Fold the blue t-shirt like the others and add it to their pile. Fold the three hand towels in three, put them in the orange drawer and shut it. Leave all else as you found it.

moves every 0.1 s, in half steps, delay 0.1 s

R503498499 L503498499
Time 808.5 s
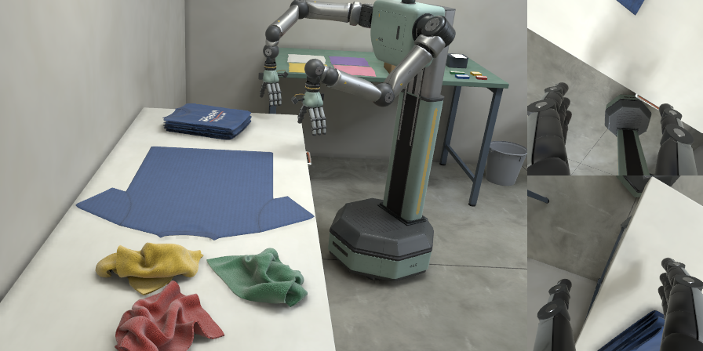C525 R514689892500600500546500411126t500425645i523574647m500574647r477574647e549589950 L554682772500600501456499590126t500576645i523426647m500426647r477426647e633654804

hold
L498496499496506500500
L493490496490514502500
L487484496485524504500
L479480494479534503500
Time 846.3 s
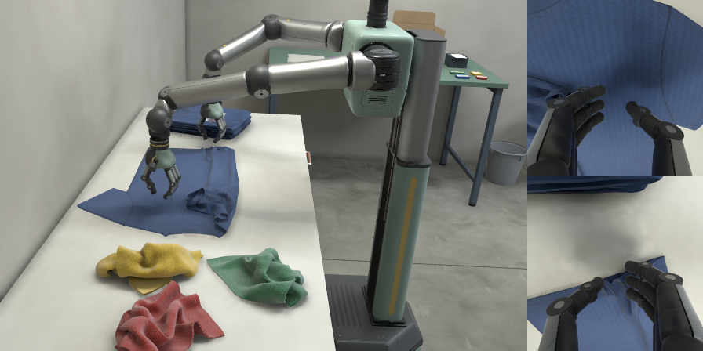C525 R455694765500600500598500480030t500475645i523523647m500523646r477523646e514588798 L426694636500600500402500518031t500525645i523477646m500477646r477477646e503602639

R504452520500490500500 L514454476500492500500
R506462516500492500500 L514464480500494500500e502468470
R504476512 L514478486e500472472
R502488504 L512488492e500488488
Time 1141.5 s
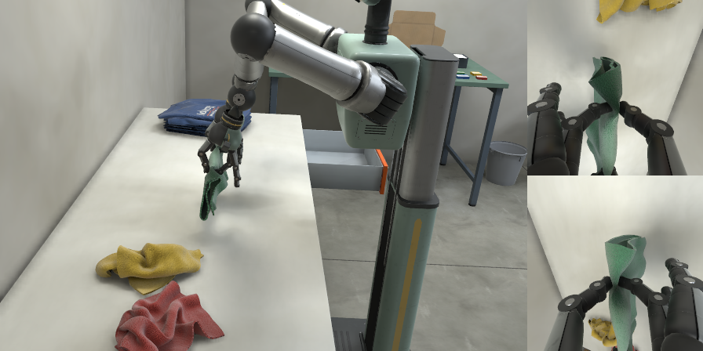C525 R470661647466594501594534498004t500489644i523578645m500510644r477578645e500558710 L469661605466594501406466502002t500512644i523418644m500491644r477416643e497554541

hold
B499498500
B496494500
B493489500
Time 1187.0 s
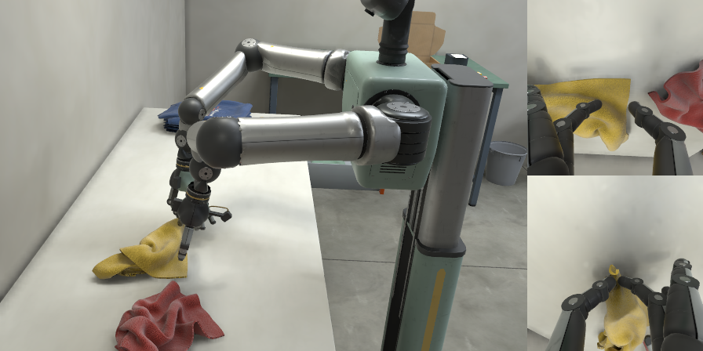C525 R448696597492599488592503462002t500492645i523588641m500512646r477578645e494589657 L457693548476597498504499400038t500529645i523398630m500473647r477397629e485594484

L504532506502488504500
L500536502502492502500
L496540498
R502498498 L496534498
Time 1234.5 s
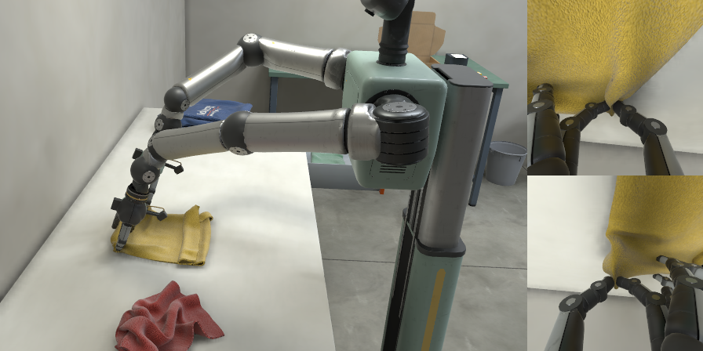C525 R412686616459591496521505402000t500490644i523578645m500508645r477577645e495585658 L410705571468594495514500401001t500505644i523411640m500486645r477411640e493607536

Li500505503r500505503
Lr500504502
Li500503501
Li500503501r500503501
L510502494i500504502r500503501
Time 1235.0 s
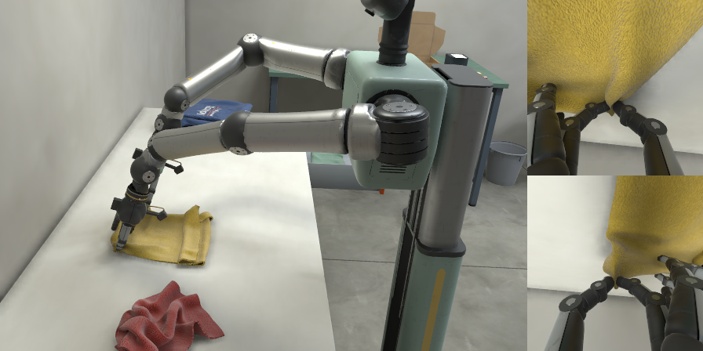C525 R412686616459591496521505402000t500490644i523578645m500508645r477577645e495585658 L410705571468594495514500401001t500505644i523413641m500487645r477417643e493607536

R504496498 L512496494i500506503r500503501
R506494500500502500500 L514490492500500500500i500507503r500504502e492492482
R508490500 L514482492500502502500e486488472
R510488500500504500500 L514474492i500505502r500502501
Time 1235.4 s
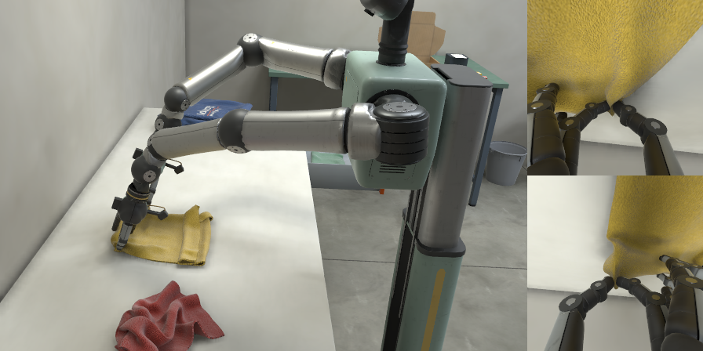C525 R413686616459591496521505402000t500490644i523578645m500508645r477577645e495584659 L411704571468594496514500401001t500505644i523418643m500487645r477420644e491605533

R510486500498504500500 L514464496500500502500
R512484500498504500500 L516460496500500504500e487476466
R514480500500506500500 L516454496502502504500
R514476498500506500500 L516448494
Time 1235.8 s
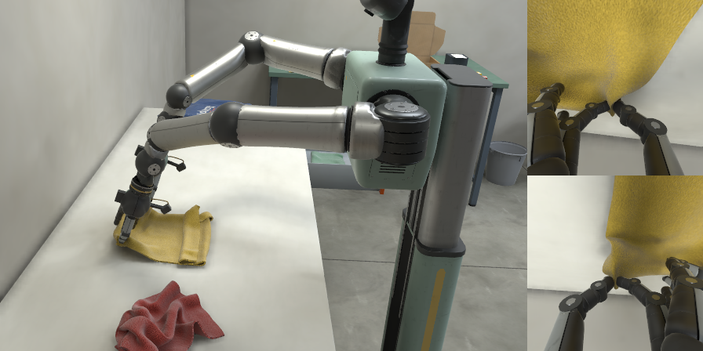C525 R415684617459591496518504402000t500490644i523578645m500508645r477577645e497583660 L413697570465594496513501401001t500505644i523422645m500487645r477422645e487598525

R514472496498508500500 L518444492502502502500
R516470496498508500500e504480502 L520440494502502504500
R516466496500506502500 L518438492500502506500
R516462494500502504500 L516438490500502508500
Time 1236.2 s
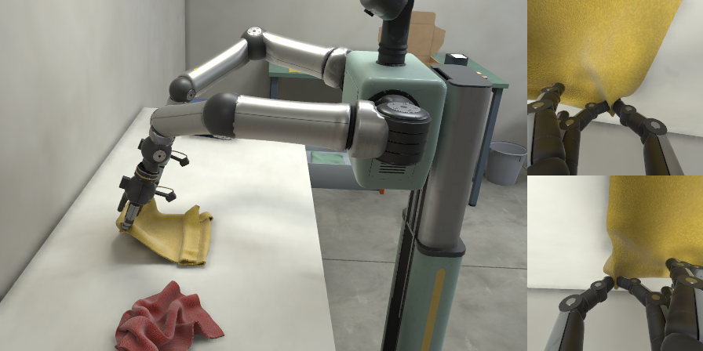C525 R417678617459591497512503401000t500490644i523578645m500508645r477577645e498579662 L416686569463593498512502401001t500505644i523422645m500487645r477422645e484589515

R516458494500502506500 L516438490502502508500
R516454492502502508500 L518436488502500508500
R516450488502502508500 L518436488500500508500e504458476
R516446488502502508500 L518436486500502510500e506454476
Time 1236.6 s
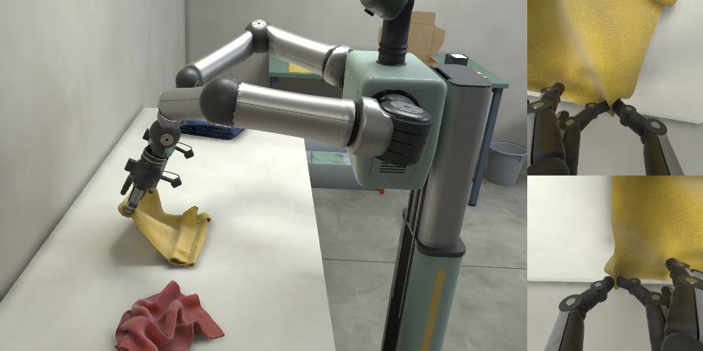C525 R421669615454589499510504401000t500490644i523578645m500508645r477577645e501574666 L419671567456590499510504401001t500505644i523422645m500487645r477422645e484577506

R518442488502502508500 L516436488500502510500
R518440486502502508500 L516436486500502508500
R516440484500502508500 L516436486500502508500
R514436486500502508500e510468498 L514434486502502510500e512454480
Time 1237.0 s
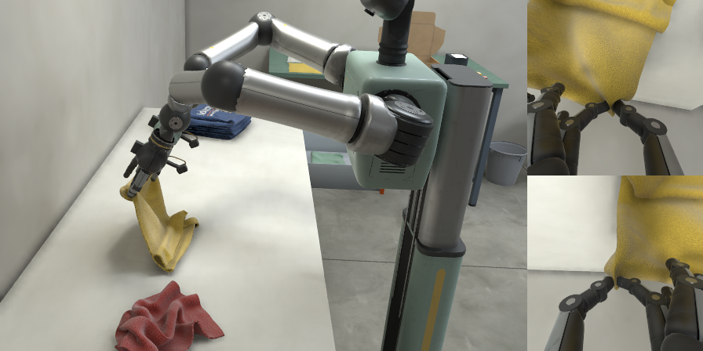C525 R424656613449586500508505400000t500490644i523578645m500508645r477577645e504568667 L422657564450587500509505400001t500505644i523422645m500487645r477422645e486568499

R516436486502502506500 L514434488502502508500e514454484
R516436486502502506500 L516434486500502508500e514462480
R514438486502502508500 L514436486500502508500e514466480
R512440488500500508500 L512436488500500508500
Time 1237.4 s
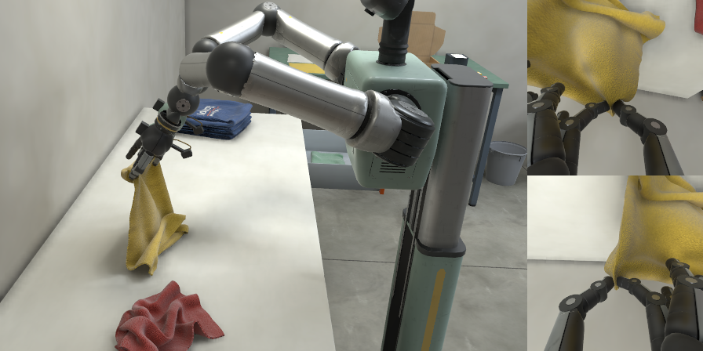C525 R426644610445583501507506400000t500490644i523578645m500508645r477577645e506562667 L424645562445584502507506400001t500505644i523422645m500487645r477422645e489560495

R510438488500500508500 L512434490500500508500
R510438490500500506500 L510434488500500508500
R510438488500500506500 L510434490500500508500
R510436488502500508500 L510434488500500508500
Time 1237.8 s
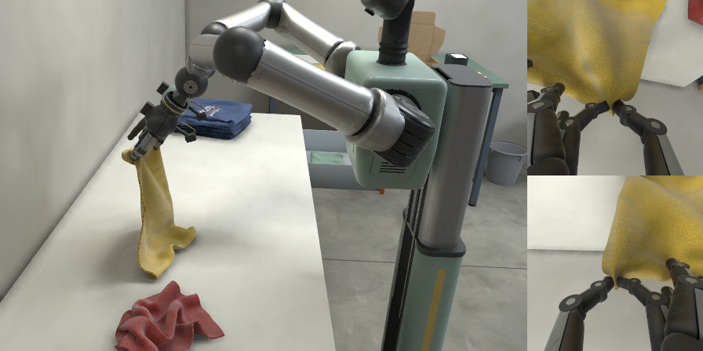C525 R428631608440580501506507400000t500490644i523578645m500508645r477577645e509556667 L426631560440580502506507400001t500505644i523422645m500487645r477422645e492553491

R512436488502500508500e512470492 L512434490500500506500e526456494
R510434488500502506500e514468492 L512434488500500506500e534446497
R510434490500502506500e514472492 L512434490500500508500e530456496
R510434490500500508500e512474494 L510434490500500508500e524468492
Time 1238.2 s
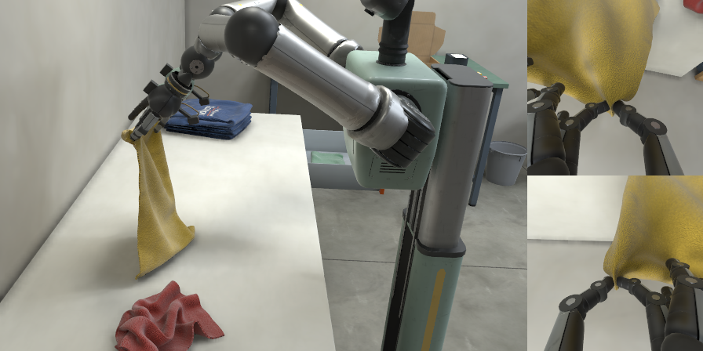C525 R429618606436577502506508400000t500490644i523578645m500508645r477577645e512550666 L428617558436577502506507400001t500505644i523422645m500487645r477422645e498543489

R508432488500500508500e514474494 L508434490500500506500e526466494
R508434490500500506500e514472490 L508436490500500506500e528466496
R508438490500500506500e520464488 L508440492500500506500e524474496
R508442492502500506500e522462486 L508446492500500506500e520476496
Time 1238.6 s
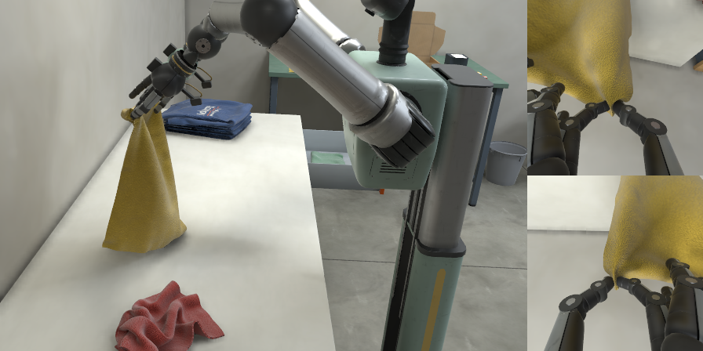C525 R431604604432573502505508400000t500490644i523578645m500508645r477577645e516544665 L429603556432573502505508400001t500505644i523422645m500487645r477422645e504535487

R508450492502500506500e516472488 L506452494500500506500e526472502
R506456494500500504500e510482492 L506458494500500504500e526472504
R504462496500500504500e510484494 L506464496500500504500e520480502
R502468496500500504500e514480490 L504470496
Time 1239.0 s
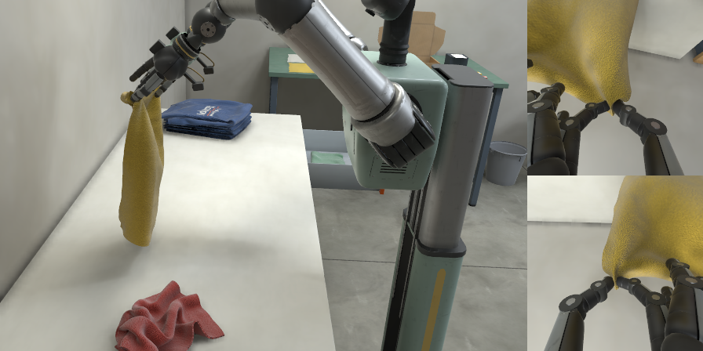C525 R432593603429571503505509400000t500490644i523578645m500508645r477577645e520537663 L430592554429571502505508400001t500505644i523422645m500487645r477422645e510529486

R504476496e514480490 L504478496500500502500
R504482496500500502500e510486492 L504484496
R504490498 L504492496500500502500
L502496498
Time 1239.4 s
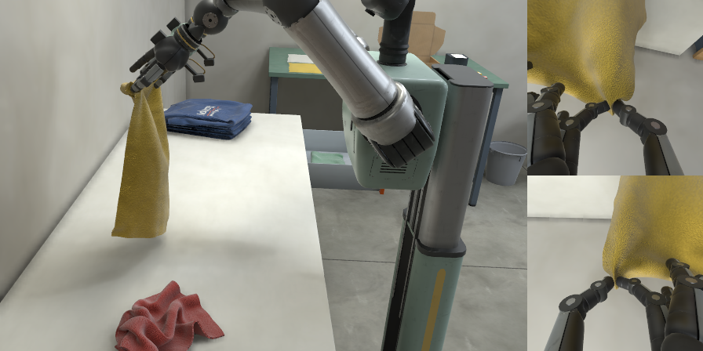C525 R432588602428569503505509400000t500490644i523578645m500508645r477577645e524533662 L430588554428570502505508400001t500505644i523422645m500487645r477422645e512527486

hold
hold
hold
hold
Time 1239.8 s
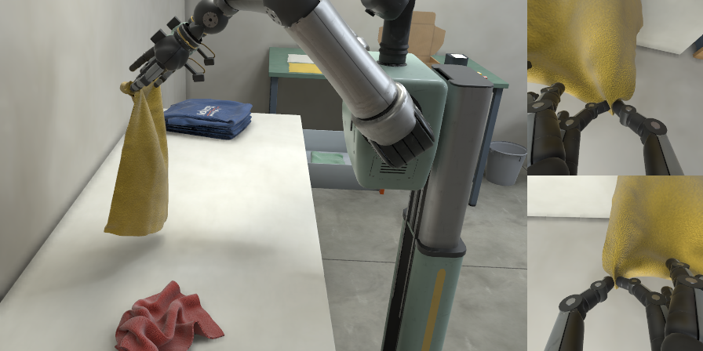C525 R432587603428569503505509400000t500490644i523578645m500508645r477577645e524533661 L430587554428569502505508400001t500505644i523422645m500487645r477422645e512527486

hold
hold
R502498498
hold
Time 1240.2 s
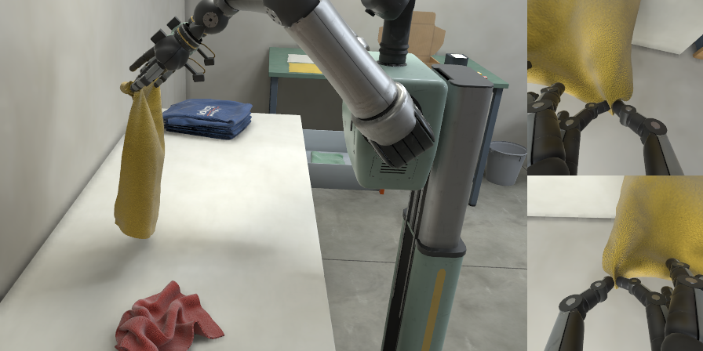C525 R432587602428569503505509400000t500490644i523578645m500508645r477577645e524533662 L430587554428569502505508400001t500505644i523422645m500487645r477422645e512527486

hold
hold
hold
hold
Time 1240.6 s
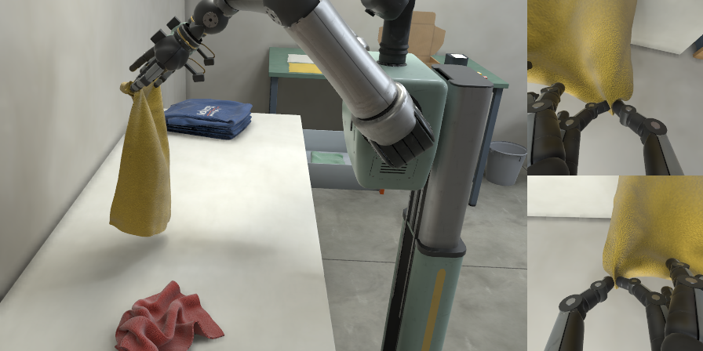C525 R432587602428569503505509400000t500490644i523578645m500508645r477577645e524533661 L430587554428569502505508400001t500505644i523422645m500487645r477422645e512527486

hold
hold
hold
hold
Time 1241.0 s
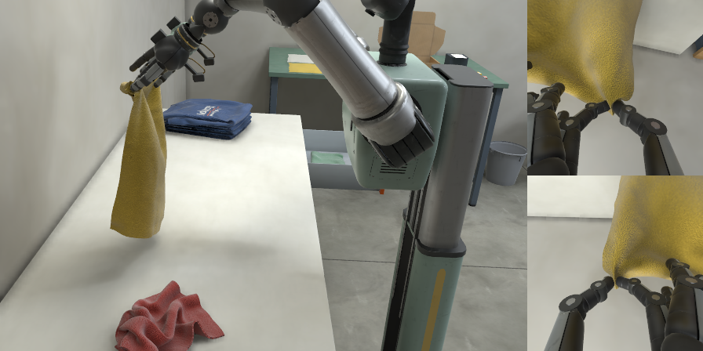C525 R432587602428569503505509400000t500490644i523578645m500508645r477577645e524533661 L430587554428569502505508400001t500505644i523422645m500487645r477422645e512527486

hold
hold
hold
hold
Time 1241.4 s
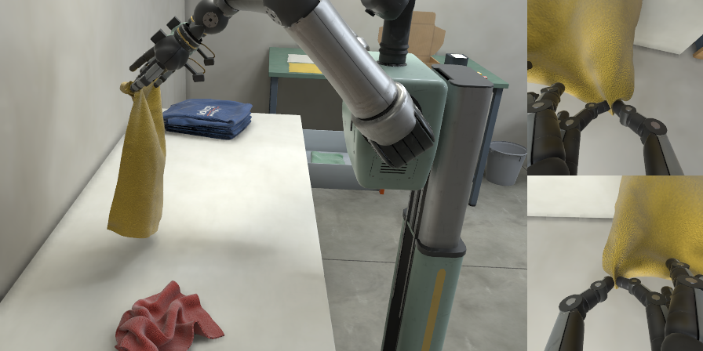C525 R432587602428569503505509400000t500490644i523578645m500508645r477577645e524533661 L430587554428569502505508400001t500505644i523422645m500487645r477422645e512527486

hold
hold
hold
hold
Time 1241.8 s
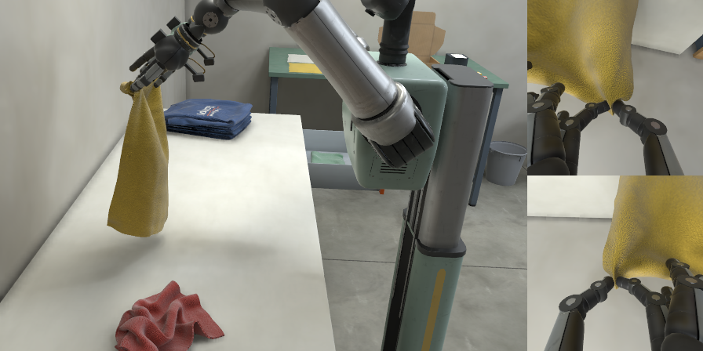C525 R432587602428569503505509400000t500490644i523578645m500508645r477577645e524533661 L430587554428569502505508400001t500505644i523422645m500487645r477422645e512527486

hold
hold
hold
hold
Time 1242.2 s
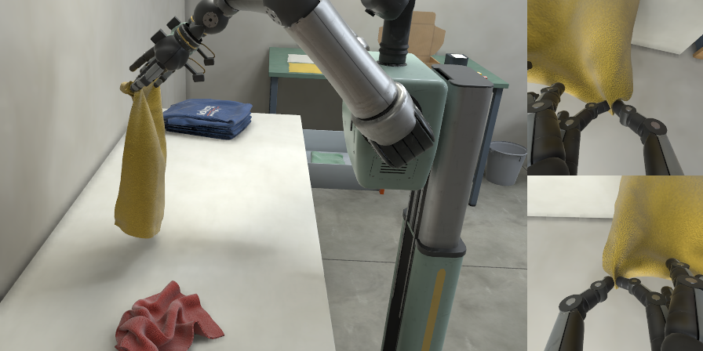C525 R432587602428569503505509400000t500490644i523578645m500508645r477577645e524533661 L430587554428569502505508400001t500505644i523422645m500487645r477422645e512527486

hold
hold
hold
hold
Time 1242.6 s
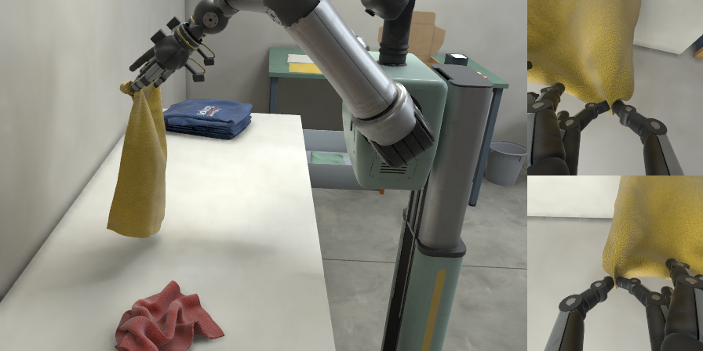C525 R432587602428569503505509400000t500490644i523578645m500508645r477577645e524533661 L430587554428569502505508400001t500505644i523422645m500487645r477422645e512527486

hold
hold
hold
hold
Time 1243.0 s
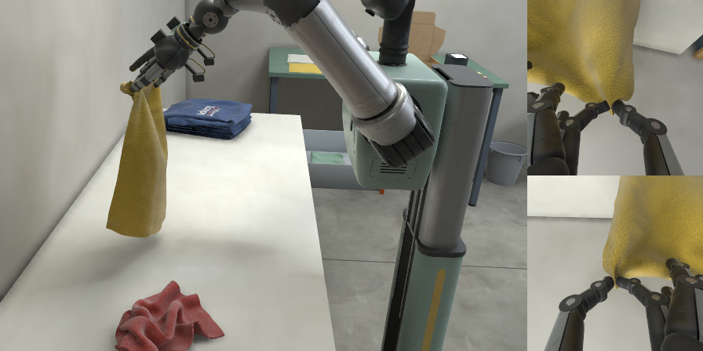C525 R432587602428569503505509400000t500490644i523578645m500508645r477577645e524533661 L430587554428569502505508400001t500505644i523422645m500487645r477422645e512527486

hold
hold
hold
hold
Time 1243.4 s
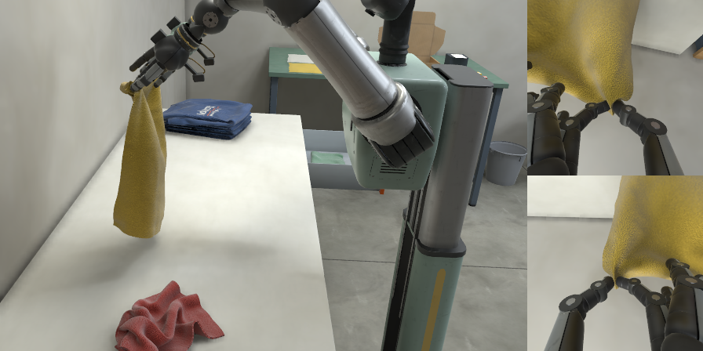C525 R432587602428569503505509400000t500490644i523578645m500508645r477577645e524533661 L430587554428569502505508400001t500505644i523422645m500487645r477422645e512527486

hold
hold
hold
hold
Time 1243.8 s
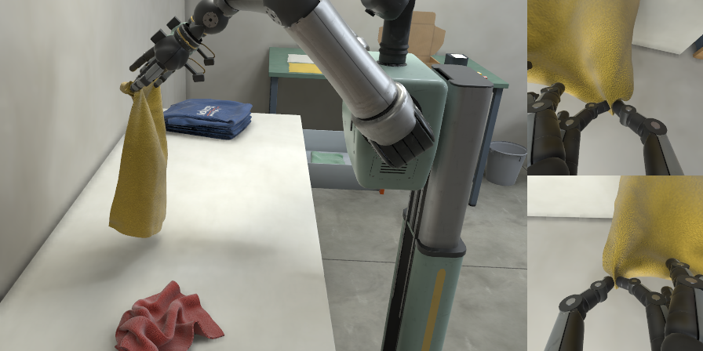C525 R432587602428569503505509400000t500490644i523578645m500508645r477577645e524533661 L430587554428569502505508400001t500505644i523422645m500487645r477422645e512527486

hold
hold
hold
hold
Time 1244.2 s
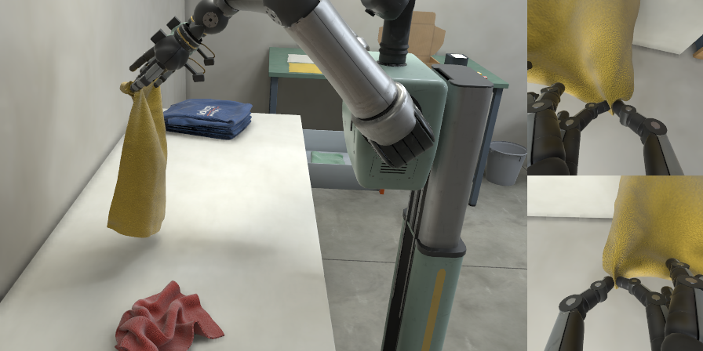C525 R432587602428569503505509400000t500490644i523578645m500508645r477577645e524533661 L430587554428569502505508400001t500505644i523422645m500487645r477422645e512527486

hold
hold
hold
hold
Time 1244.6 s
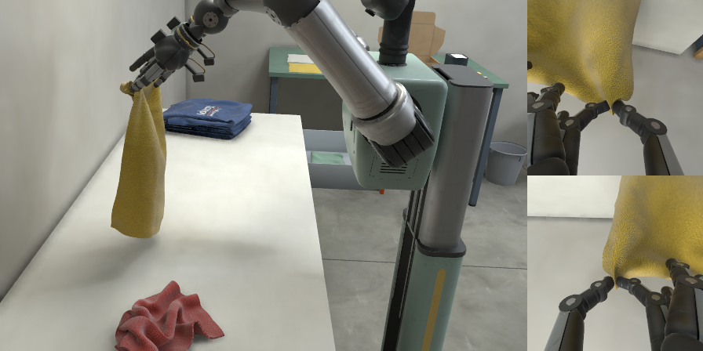C525 R432587602428569503505509400000t500490644i523578645m500508645r477577645e524533661 L430587554428569502505508400001t500505644i523422645m500487645r477422645e512527486

hold
hold
hold
hold
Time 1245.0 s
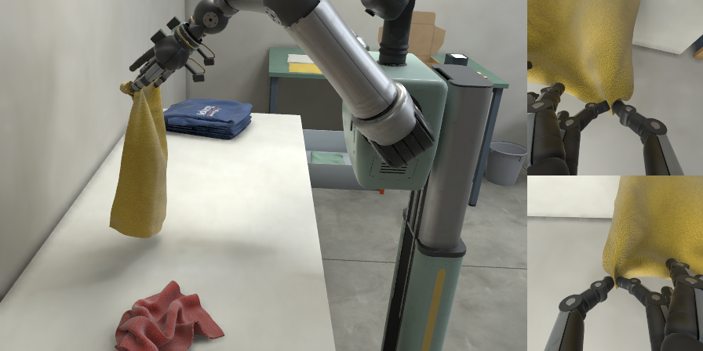C525 R432587602428569503505509400000t500490644i523578645m500508645r477577645e524533661 L430587554428569502505508400001t500505644i523422645m500487645r477422645e512527486

hold
hold
hold
hold
